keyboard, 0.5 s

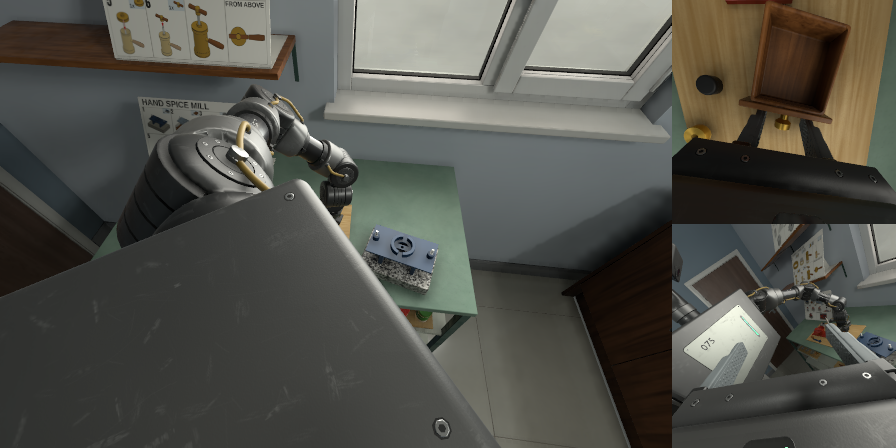R 321 220 -3, -79 7 61, 59 36 72, 110. L -48 798 552, -23 97 8, 34 0 94, 46. Head 60 54. Camera 822, 0 81 59, 100 0 0

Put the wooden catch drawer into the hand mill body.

L> x38
